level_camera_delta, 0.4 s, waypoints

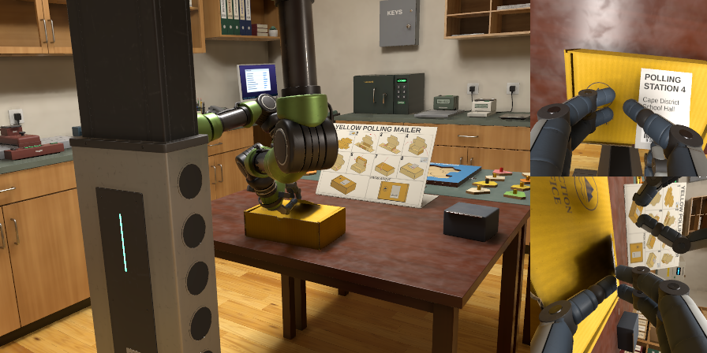R 68 373 1401, 53 33 78, 18 -94 27, 0, tips 0 -9 145, 12 4 146, -12 4 147. L 51 351 1500, 1 100 3, 83 0 -55, 8, tips 0 13 146, 12 -12 147, -12 -12 147. Base. Camera 501, -1 21 98, 100 4 0

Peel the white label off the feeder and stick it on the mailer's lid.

R495517493475499517500t500508496i500495497m500494497 L556533459497500502499t500500500i500500500m500500500 B500500500
